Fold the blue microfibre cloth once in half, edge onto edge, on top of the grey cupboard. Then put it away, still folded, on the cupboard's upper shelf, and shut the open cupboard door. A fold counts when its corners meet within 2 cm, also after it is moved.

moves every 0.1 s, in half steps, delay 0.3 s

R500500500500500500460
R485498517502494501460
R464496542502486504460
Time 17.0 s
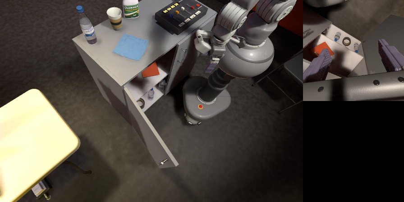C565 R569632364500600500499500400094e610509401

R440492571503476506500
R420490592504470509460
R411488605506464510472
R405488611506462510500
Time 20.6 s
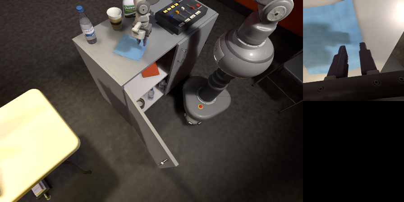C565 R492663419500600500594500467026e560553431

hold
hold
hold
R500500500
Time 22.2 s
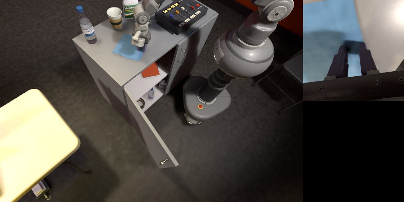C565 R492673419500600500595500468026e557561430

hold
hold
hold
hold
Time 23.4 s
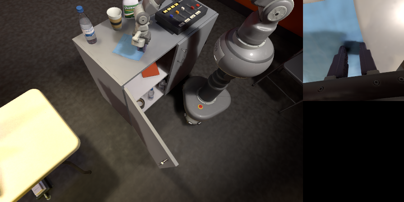C565 R492674419500600500595500468026e556561430

R500504500500500500492
R500504500500500500495
hold
hold
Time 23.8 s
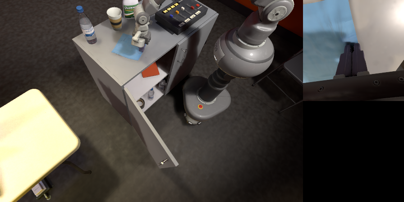C565 R492674419500600500595500468006e556561430

hold
hold
R503500499
R505484499
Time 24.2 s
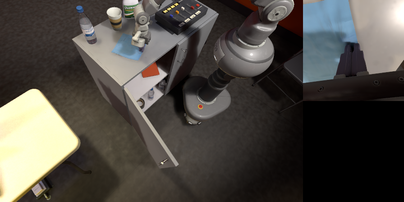C565 R492674419500600500595500468000e556562430

R509466496500498500500
R506444497499498497500
R500434500
R480444507497500489500
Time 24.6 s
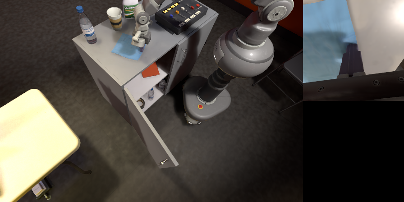C565 R492673419500600500595500468000e557561430

R461458514496500484500
R450478517493500480500
R451488516493500480500
R469494510
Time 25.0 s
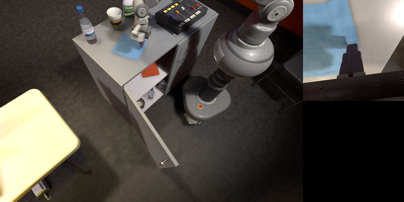C565 R491663419503600499595497469000e559556431

hold
hold
hold
hold
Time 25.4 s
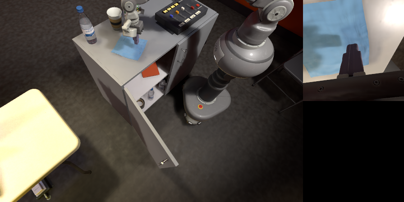C565 R484661422513599496594487469000e554568431

R512510495502500508528
R526522492505500515500
R534534490507500520500
R534542490507500520500
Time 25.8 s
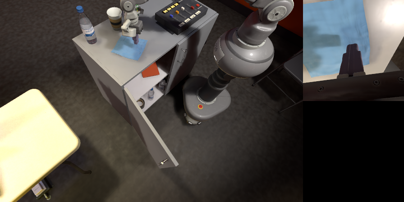C565 R484661422513599496594486469000e554570431

R525544494503500515500
R515540495
R505526499
hold
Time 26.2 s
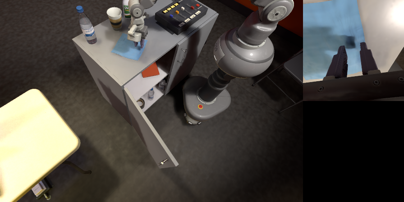C565 R489667420503600499595497468028e556562431

R500504500
hold
hold
R500502500
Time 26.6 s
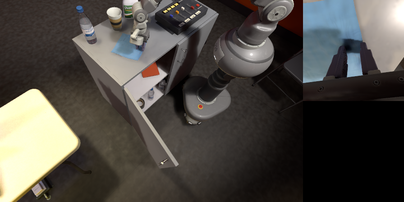C565 R490671420500600499595500468028e557561431

R500506500
R500508500
R500510500
R500510500
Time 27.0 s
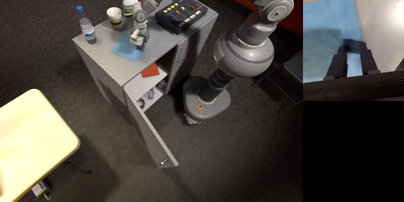C565 R490671420500600499595500468028e556562431

R500512500
R500512500
R503512499
R500500500
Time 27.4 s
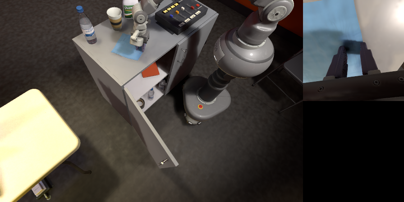C565 R490673420500600499595499468028e556563431

hold
hold
hold
hold
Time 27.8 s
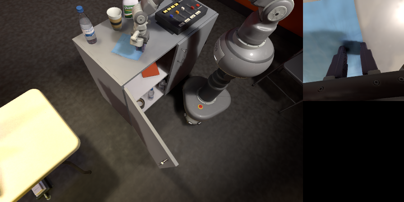C565 R490674420500600499595500468028e556563431

hold
R503502499
R503504499502500501497
R502506501502500501496
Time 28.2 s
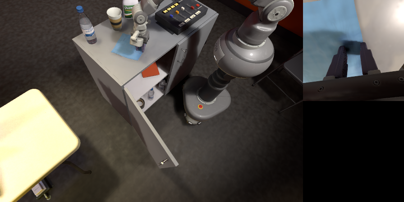C565 R490674420500600499595499468028e556563431

R500506500500500500508
R500506500500500500497
hold
hold
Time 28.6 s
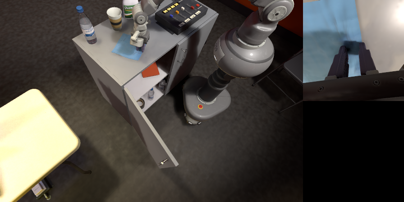C565 R490674420500600500595500468024e556563430

hold
R501506498500500500497
hold
R500506500500500500497
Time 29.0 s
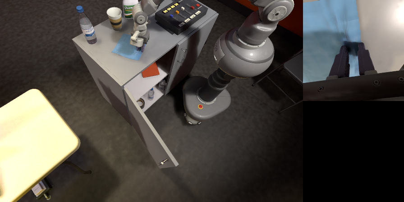C565 R490674420500600500595500468022e556563430

hold
R500506500500500500497
hold
R500506500500500500497
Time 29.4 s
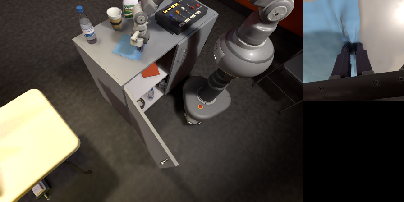C565 R490674420500600500595500468016e556563430

hold
R500506500500500500497
hold
R500506500500500500497
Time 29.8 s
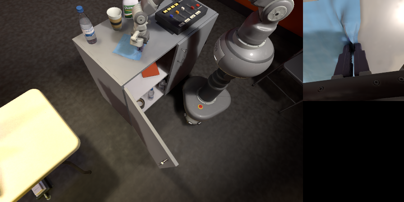C565 R490674420500600500595500468010e556563430

hold
hold
hold
hold
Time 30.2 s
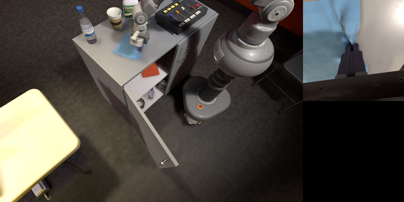C565 R490674420500600500595500468002e556563430

R506488497
R511468497
R509446496499500497500
R503436499499500495500
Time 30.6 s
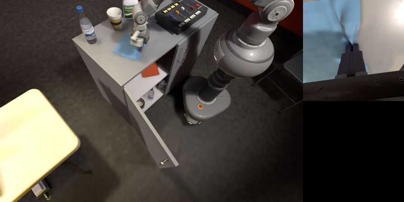C565 R490674420500600500595500468002e556563430

R480446507497500489500
R461462512496500484500
R451478516493500480500
R454488515493500480500
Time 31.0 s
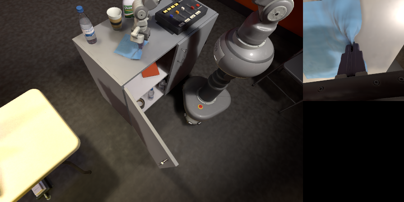C565 R491666419501600499595498468002e558558431

R469494510
hold
hold
hold
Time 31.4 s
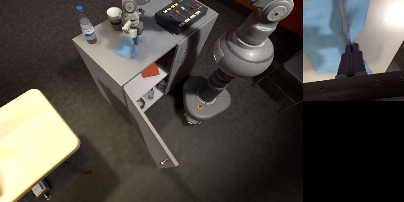C565 R483662422512599496594488468002e554568431

hold
hold
R482506510501500505500
R463512520505500512500
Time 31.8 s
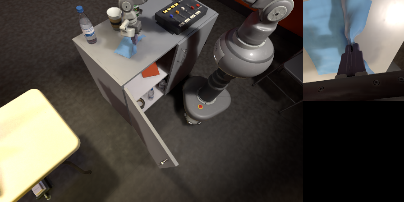C565 R482662422513599496594486468002e553573430

R441518530505500519500
R431522531507500523500
R434528529508500526500
R443534522508500526500
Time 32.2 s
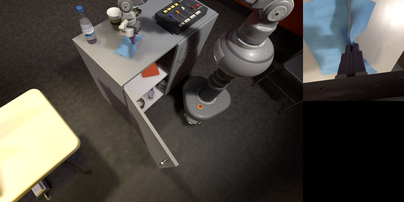C565 R480663423511599496594488468002e553575430

R455536518507500523500
R465532512505500519536
R477522507
hold
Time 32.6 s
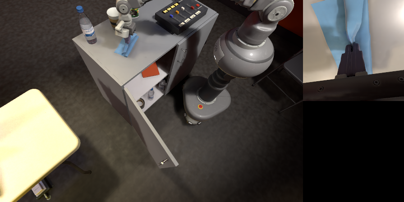C565 R469668428497600501595503468002e551582429

hold
hold
R500500500502500501500
hold
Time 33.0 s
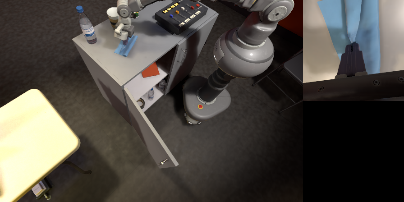C565 R465671429491600503594509468004e551585429

hold
R500494500
R500474500
R503452499
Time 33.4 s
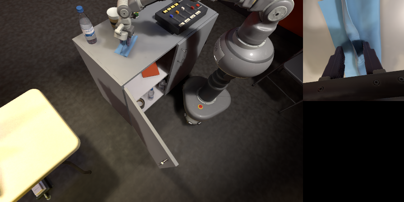C565 R465671430491599503594510468038e551585429

R511438497499500495500
R517440494496500491500
R517456494496500491500
R511476497497500494500
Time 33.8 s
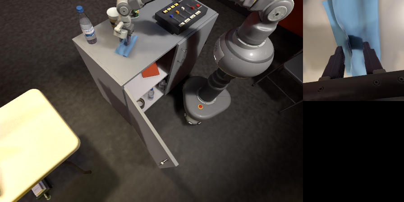C565 R465667429491599503594510468038e551583429

hold
hold
hold
hold
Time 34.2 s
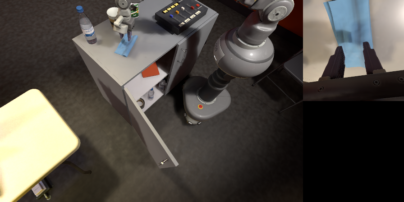C565 R467660429494600502595506468038e552578429

R506508513
R513518529
R522528545
R525534552
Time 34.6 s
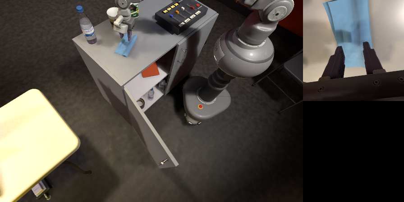C565 R468660429495600501595505468038e552578429

R520538544
R514540531
R508538518
R504532509
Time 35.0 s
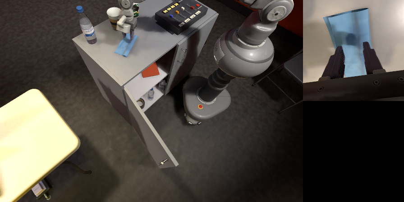C565 R471665436495600501595505468038e553577433

R499520506
R493510505
R488502505
R486498504
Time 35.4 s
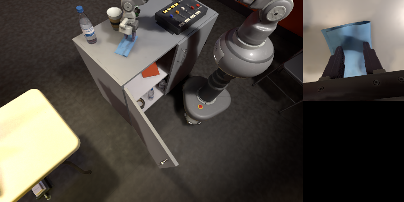C565 R472671439495600501595505468038e553579436

R490488501
R495476501
R500460496
R503452490
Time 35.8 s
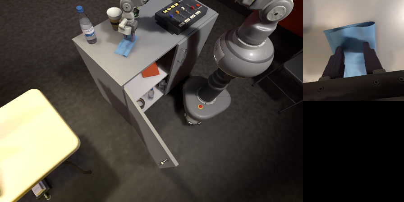C565 R470672440495600501595505468038e552582435

R506452485
R506456485
R506470490
hold
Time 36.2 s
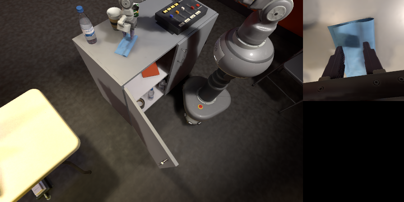C565 R470667439495600501595505468038e552579435

hold
hold
R501506505502500501462
R501514510502500504500
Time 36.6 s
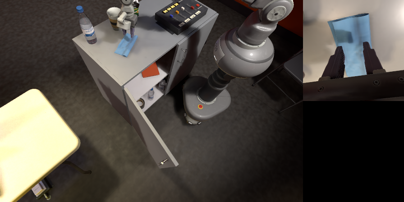C565 R471661437495600501595505468038e553574435

R502522517
R502526520501500505500
R503530518
R503532515
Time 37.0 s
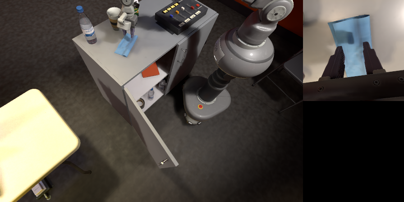C565 R471663438494600502595506468035e553574435

R503532511501500503500
R502532508
R501528505
R500524504
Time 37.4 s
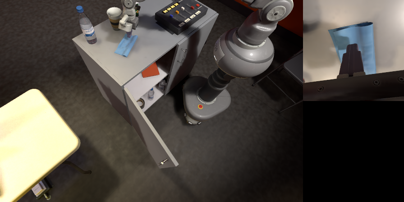C565 R471667441492600503594508468000e554575436

R493514505
R484508507
R479502508
R477500507
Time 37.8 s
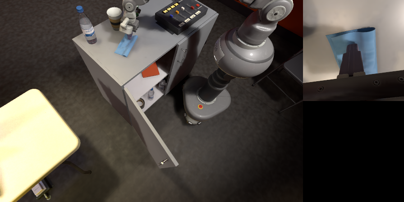C565 R471672442492600503594509468000e553578437

R484500504
hold
hold
hold
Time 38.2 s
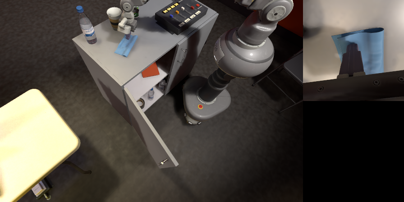C565 R468673443492600503594509468000e552583436

hold
hold
R500502500
R500504500
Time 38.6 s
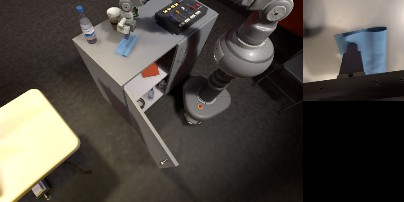C565 R467673443492600503594509468000e552586436

R500506500
hold
R502506501
hold
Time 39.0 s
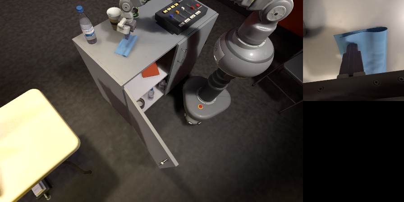C565 R467673443492600503594509468000e552586436

R500500500
hold
hold
hold
